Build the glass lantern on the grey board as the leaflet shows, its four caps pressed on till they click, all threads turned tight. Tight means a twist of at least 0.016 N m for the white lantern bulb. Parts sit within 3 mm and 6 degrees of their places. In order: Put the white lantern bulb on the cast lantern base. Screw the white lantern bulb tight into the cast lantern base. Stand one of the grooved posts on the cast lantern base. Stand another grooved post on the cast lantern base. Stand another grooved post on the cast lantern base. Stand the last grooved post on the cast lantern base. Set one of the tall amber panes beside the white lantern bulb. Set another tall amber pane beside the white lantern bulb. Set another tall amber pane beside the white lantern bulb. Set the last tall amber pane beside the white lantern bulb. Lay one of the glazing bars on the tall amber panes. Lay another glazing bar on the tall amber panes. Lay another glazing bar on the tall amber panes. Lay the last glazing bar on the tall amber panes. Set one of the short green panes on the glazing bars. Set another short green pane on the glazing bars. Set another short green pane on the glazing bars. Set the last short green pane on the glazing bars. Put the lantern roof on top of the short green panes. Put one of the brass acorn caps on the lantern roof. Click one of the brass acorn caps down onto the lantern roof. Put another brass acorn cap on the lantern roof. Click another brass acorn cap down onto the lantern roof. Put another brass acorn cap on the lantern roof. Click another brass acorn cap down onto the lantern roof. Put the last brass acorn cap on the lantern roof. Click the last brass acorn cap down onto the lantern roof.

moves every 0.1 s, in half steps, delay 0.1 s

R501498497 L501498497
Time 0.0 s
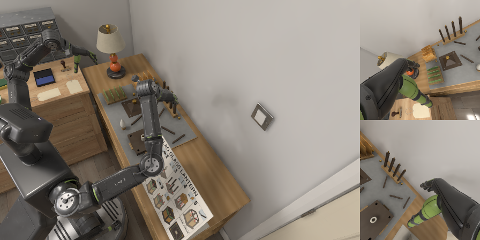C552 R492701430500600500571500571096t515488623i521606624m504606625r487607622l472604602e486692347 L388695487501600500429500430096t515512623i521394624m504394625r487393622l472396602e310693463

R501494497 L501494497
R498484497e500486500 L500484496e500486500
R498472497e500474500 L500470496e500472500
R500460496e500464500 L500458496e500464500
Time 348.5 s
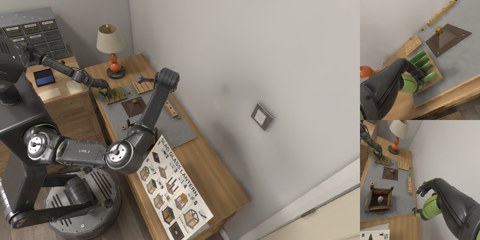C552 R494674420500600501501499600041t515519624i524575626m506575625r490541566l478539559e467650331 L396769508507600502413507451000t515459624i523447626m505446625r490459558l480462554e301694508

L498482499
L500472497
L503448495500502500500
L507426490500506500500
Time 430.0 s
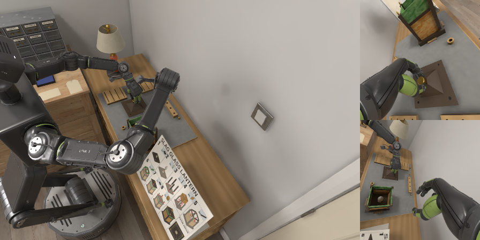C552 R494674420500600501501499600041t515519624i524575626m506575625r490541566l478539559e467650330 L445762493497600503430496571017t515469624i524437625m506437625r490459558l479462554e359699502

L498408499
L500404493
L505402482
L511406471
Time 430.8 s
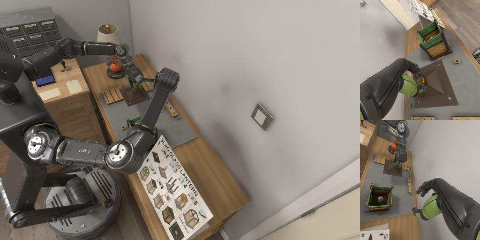C552 R494673420500600501501499600041t515519624i524575626m506575625r490541566l478539559e467649330 L450726484497600503430496571017t515469624i524437625m506437625r490459558l479462554e361681505

L533454423e546476474
L533460418e548476470
L534466417e547476465
L536472415e554480458
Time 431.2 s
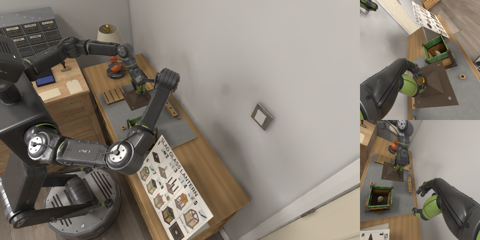C552 R494674420500600501501499600041t515519624i524575626m506575625r490541566l478539559e467650330 L457716466496600503430495571017t515469624i524437625m506437625r490459558l479462554e371675499

L537478416e550486454
L536482415e550488450
L537486413e552490444
L536490415e550492440
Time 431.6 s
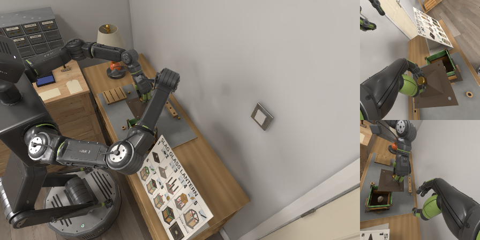C552 R494674420500600501501499600041t515519624i524575626m506575625r490541566l478539559e467650330 L466712447496600503430495571017t515469624i524437625m506437625r490459558l479462554e382671489

L531496422e543492442
L526506432
L517508456
L506512477
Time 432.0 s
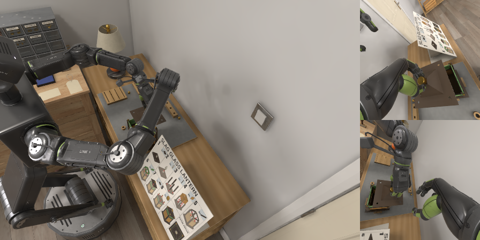C552 R494674420500600501501499600041t515519624i524575626m506575625r490541566l478539559e467650331 L474711430496600503430495571017t515469624i524437625m506437625r490459558l479462554e391669477

L499506494
hold
hold
L498496499501500498500
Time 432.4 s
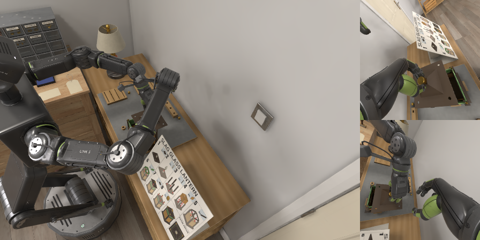C552 R494674420500600501501499600041t515519624i524575626m506575625r490541566l478539559e467650331 L475714427496600503430495571017t515469624i524437625m506437625r490459558l479462554e393670475

L498496499
hold
hold
hold
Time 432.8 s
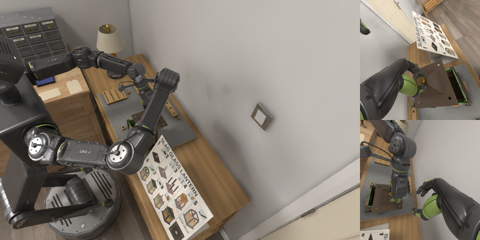C552 R494674420500600501501499600041t515519624i524575626m506575625r490541566l478539559e467650331 L475714427497600504430495571017t515469624i524437625m506437625r490459558l479462554e393670475

hold
hold
L494496501
hold
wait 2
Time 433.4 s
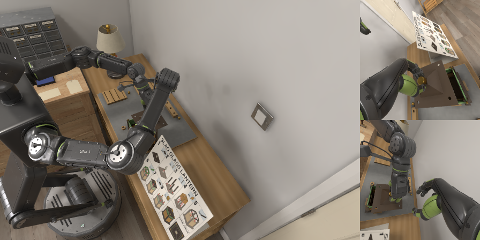C552 R494674420500600501501499600041t515519624i524575626m506575625r490541566l478539559e467650331 L475714427497600504430495571017t515469624i524437625m506437625r490459558l479462554e393670475

L487498498
L475500497
L459502496
L449504496497502500500
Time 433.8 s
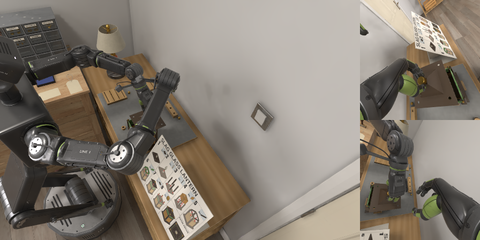C552 R494674420500600501501499600041t515519624i524575626m506575625r490541566l478539559e467650331 L473714426497600504430495571017t515469624i524437625m506437625r490459558l479462554e391670477

L458508497
L477510498500502500500
L490506497
hold
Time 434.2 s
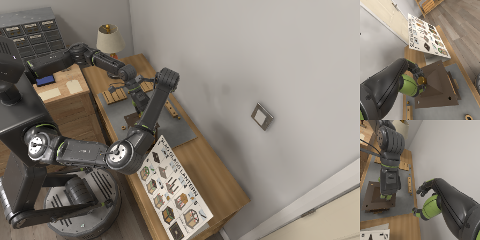C552 R494673420500600501501499600041t515519624i524575626m506575625r490541566l478539559e467650331 L465716426497600503431496572017t515469624i524437625m506437625r490459558l479462554e387672483

hold
hold
hold
L496498502
L496500502
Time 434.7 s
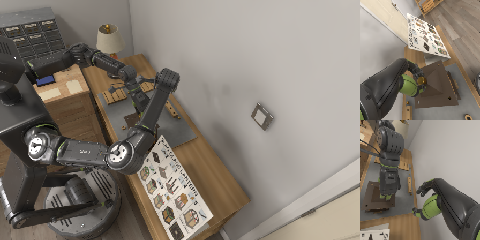C552 R494674420500600501501499600041t515519624i524575626m506575625r490541566l478539559e467650331 L465717426497600503431496572017t515469624i524437625m506437625r490459558l479462554e387672483

L497502500
L496504499
L496506499
L497506500
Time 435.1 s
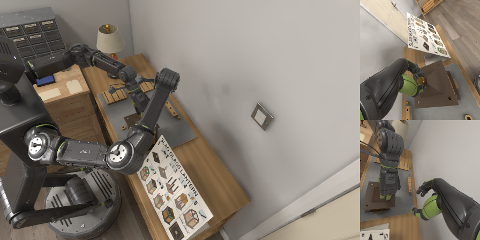C552 R494674420500600501501499600041t515519624i524575626m506575625r490541566l478539559e467650331 L465718426497600503431496572017t515469624i524437625m506437625r490459558l479462554e387673483

L497506500
L496506499
L496506499
L497506500
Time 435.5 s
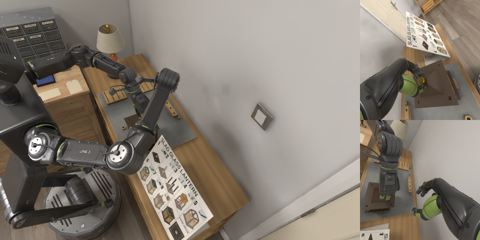C552 R494674420500600501501499600041t515519624i524575626m506575625r490541566l478539559e467650331 L465720426497600503431496572017t515469624i524437625m506437625r490459558l479462554e387674483

hold
L496496499
L497496500
hold
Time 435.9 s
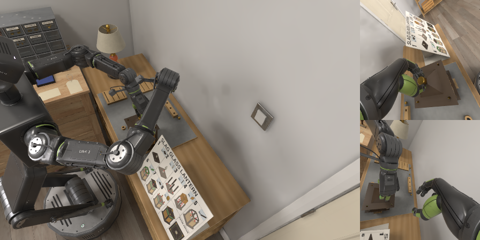C552 R494674420500600501501499600041t515519624i524575626m506575625r490541566l478539559e467650331 L465721426497600503431496572017t515469624i524437625m506437625r490459558l479462554e387675484

hold
L496496499
hold
hold
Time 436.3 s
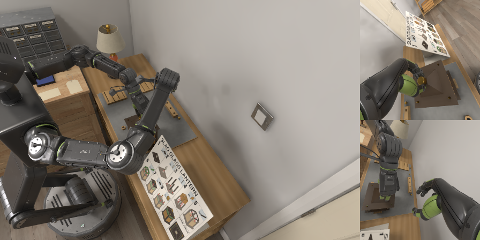C552 R494674420500600501501499600041t515519624i524575626m506575625r490541566l478539559e467650331 L465721426497600503431496572017t515469624i524437625m506437625r490459558l479462554e387675483

L497498500t501488497i499506499m500506498l500500501
Lt499500500i500501500m500501500l500500501
Lt500502500i500498500m500498500l501500500
Lt500504500i500496500m500496500l501500500
Lt500506500i500493500m500493500r500500502l500500501
Lt500506500m500493500r500501504l500499503
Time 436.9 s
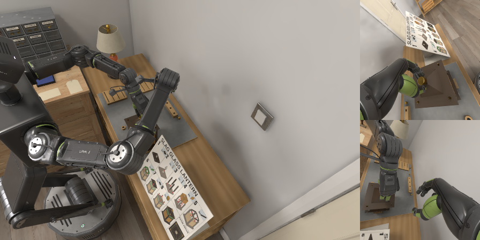C552 R494674420500600501501499600041t515519624i524575626m506575625r490541566l478539559e467650331 L465721426497600503431496572024t515473624i524434626m506434625r490459558l479462554e387675483

Lt500503500m500497500l500500503
Li500499500
Lr500500502l500500501
Lr500500502l500499501
Lr500500502
Lr500500502l500499501
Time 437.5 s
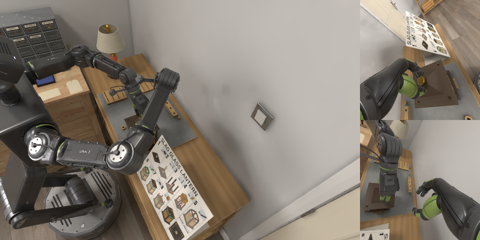C552 R494674420500600501501499600041t515519624i524575626m506575625r490541566l478539559e467650331 L465721426497600503431496572033t515477625i524429626m506429625r490460562l479462558e387675483

Lr500500502l500499501
L496488499
L496468499r500500502
L496440502
L496412502
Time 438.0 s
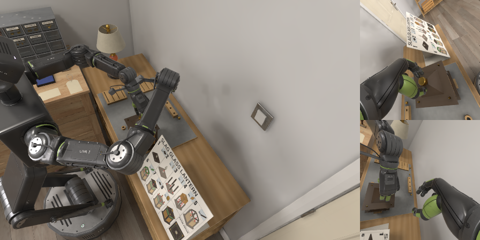C552 R494674420500600501501499600041t515519624i524575626m506575625r490541566l478539559e467650331 L465718426497600503431496572033t515477625i524429626m506429625r490460565l478461559e387673483

L495410504
L495436507
L495466507499498502500e501480496
L498486503
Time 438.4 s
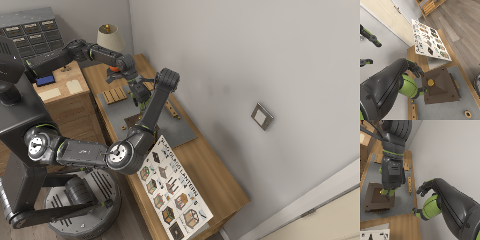C552 R494674420500600501501499600041t515519624i524575626m506575625r490541566l478539559e467650331 L465702427497600503431496572033t515477625i524429626m506429625r490460566l478461559e387665483

hold
hold
L496498499
B501500497
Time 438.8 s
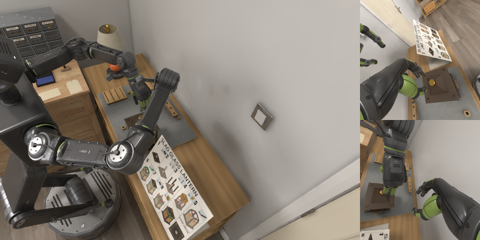C552 R494674420500600501501499600041t515519624i524575626m506575625r490541566l478539559e467650331 L465700427496600503430495571033t515477625i524429626m506429625r490460566l478461559e387664482

B502500486
B504501472
B506501458
B508501447
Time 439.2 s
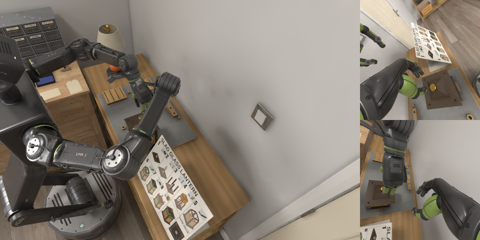C552 R496674412500600501507499600041t515519624i524575626m506575625r490541566l478539559e465650326 L468700421496600503435496576033t515477625i524429626m506429625r490460566l478461559e392664482

B510502438
B510502432
B510501429
B511501430
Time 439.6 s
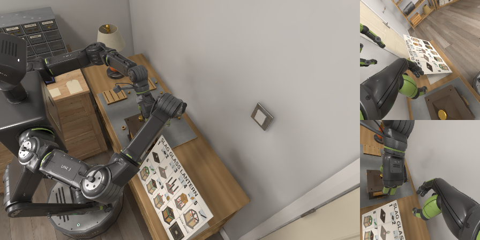C552 R502674387500600501526499597041t515519624i524575626m506575625r490541566l478539559e455650309 L475701401497600503451495587033t515477625i524429626m506429625r490460566l478461559e411664475

B511502432
B509502438
B507501448
B506501461
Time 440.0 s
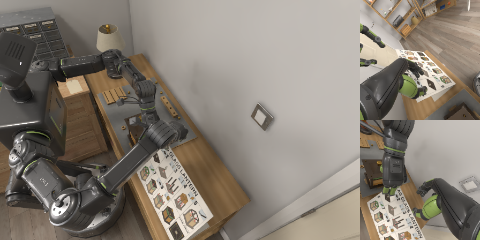C552 R502674360500600501545499589041t515519624i524575626m506575625r490541566l478539559e440650293 L479701379497600504469495595033t515477625i524429626m506429625r490460566l478461559e432664464

B504501474
B502500487
hold
hold
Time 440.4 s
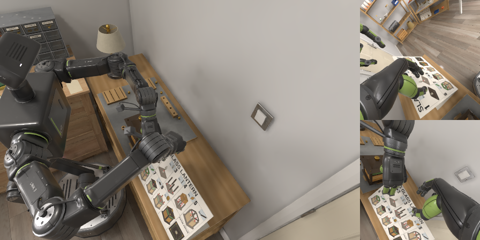C552 R501674351500600501551499586041t515519624i524575626m506575625r490541566l478539559e433650287 L479700372498600504476495597033t515477625i524429626m506429625r490460566l478461559e440664459

B500500500 E501500
E514500
E542500
E574500
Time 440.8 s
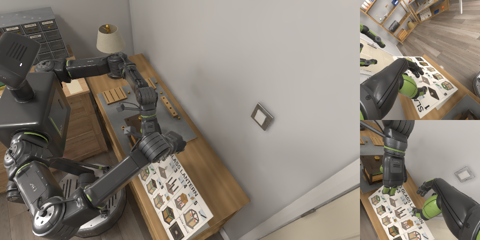C552 R501674351500600501551499586041t515519624i524575626m506575625r490541566l478539559e433650287 L479700372498600504475495597033t515477625i524429626m506429625r490460566l478461559e440664459

E598500
E604500
E590500
E559500
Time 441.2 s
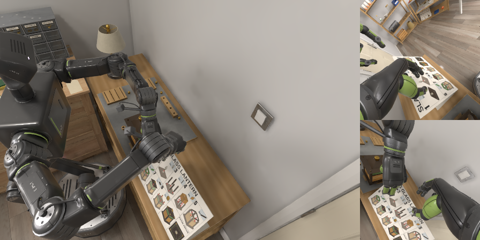C552 R501674351500600501551499586041t515519624i524575626m506575625r490541566l478539559e433650287 L479700372498600504476495597033t515477625i524429626m506429625r490460566l478461559e440664459

hold
hold
hold
hold
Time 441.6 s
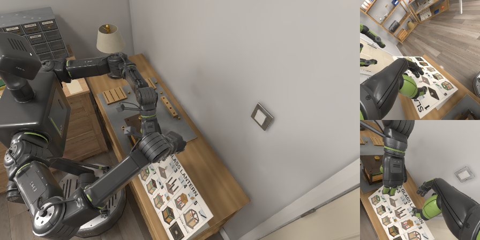C552 R501674351500600501551499586041t515519624i524575626m506575625r490541566l478539559e433650287 L479700372498600504475495597033t515477625i524429626m506429625r490460566l478461559e440664459

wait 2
L502498517500492500500t500497500i500503500m500503500
L508498535500484500500t501495499i499504499m500502499r500499499
L518498563500470497500t500497500i500503500m500503500r500499500
L525500587498458496500t501494499i499504499m500503499r500500499
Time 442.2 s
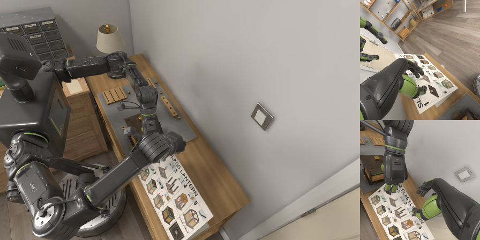C552 R501674351500600501551499586041t515519624i524575626m506575625r490541566l478539559e433650287 L480701374498600504471495596030t515476625i524431626m506431625r490460566l478461559e439664462

L531506602500452497500t500501500i500499500m500499500r500500501e476486575
L531510605500450497500t500501500i500499500m500500501e473486568
L533512606500446497500
L533514603500448497500m500501500
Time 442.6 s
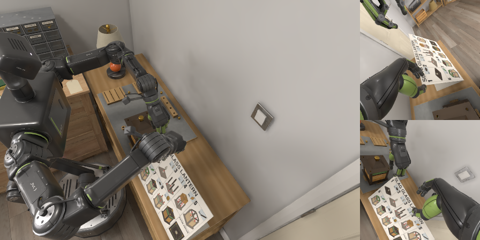C552 R501674351500600501551499586041t515519624i524575626m506575625r490541566l478539559e433650287 L487702396499600503438497579025t515473624i523433625m506432625r490460566l478461559e434661479

L534518604500448497500
L533522606500448497500
L533528606500448497500e476504540
L531530602498450499500e481506531
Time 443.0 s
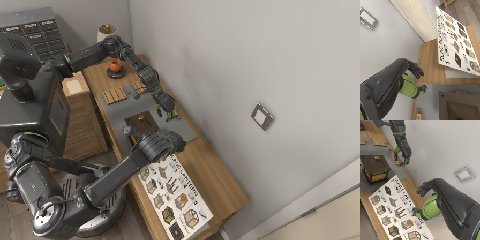C552 R501674351500600501551499586041t515519624i524575626m506575625r490541566l478539559e433650287 L496707419499600502412498548026t515473624i524432625m506433625r490460566l478461559e427662491

L531534599498450499500e486514524
L531540599501452498500e491520518
L531546599501452498500e490518515
L529554595500454497500
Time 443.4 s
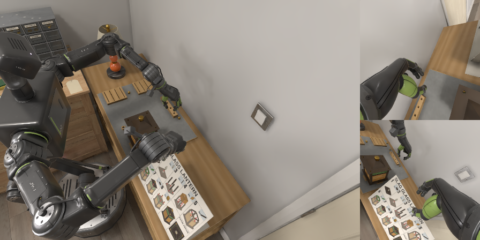C552 R501673351500600501551499586041t515519624i524575626m506575625r490541566l478539559e433650287 L503715441499600501401499511026t515473624i524432625m506433625r490460566l478461559e423665497

L528558587500456497500
L525564584500458500500
L523574577500462500500
L522582569500466497500
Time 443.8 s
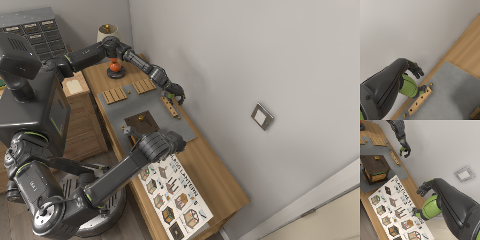C552 R501674351500600501551499586041t515519624i524575626m506575625r490541566l478539559e433650287 L510728461500600500403499477026t515473624i524432625m506433625r490460566l478461559e423671499

L518592558500470497500e514546483
L513596544501476498500e513544477
L509598530501484498500e513550474
L505594519500490500500e513552472
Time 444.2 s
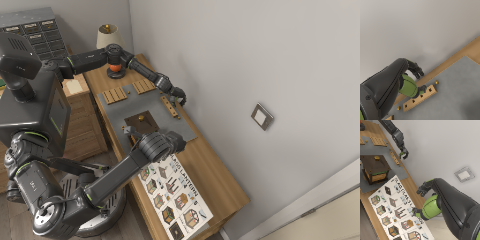C552 R501674351500600501551499586041t515519624i524575626m506575625r490541566l478539559e433650287 L515749474500600499411500455026t515473624i524432625m506433625r490460566l478461559e425681496

L501570508
L499544502501498498500
L499518502
L497504500
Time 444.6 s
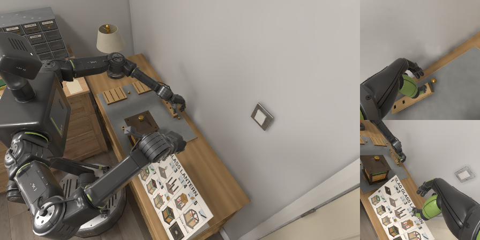C552 R501674351500600501551499586041t515519624i524575626m506575625r490541566l478539559e433650287 L516764477500600499413499451026t515473624i524432625m506433625r490460566l478461559e427690492

hold
hold
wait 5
L498498499
hold
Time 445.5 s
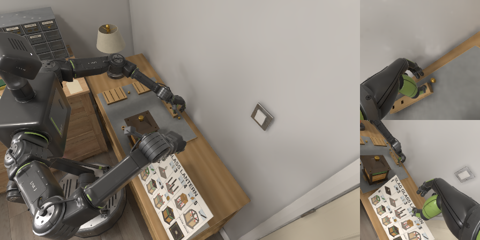C552 R501674351500600501551499586041t515519624i524575626m506575625r490541566l478539559e433650287 L516766477500600500413500450026t515473624i524432625m506433625r490460566l478461559e427690492

L498498499
hold
hold
L501504493
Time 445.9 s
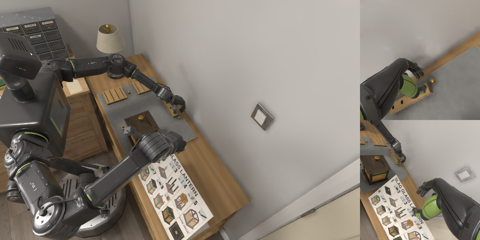C552 R501674351500600501551499586041t515519624i524575626m506575625r490541566l478539559e433650287 L516766476500600500413500450026t515473624i524432625m506433625r490460566l478461559e427690491

L505512484
L508522481
L509526482498502499500
L504526488
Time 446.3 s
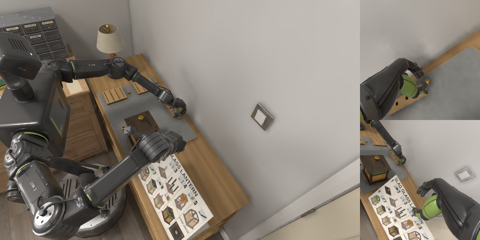C552 R501674351500600501551499586041t515519624i524575626m506575625r490541566l478539559e433650287 L518770473500600499413500451026t515473624i524432625m506433625r490460566l478461559e428692488

L501524496
L497522500
L497518500
hold
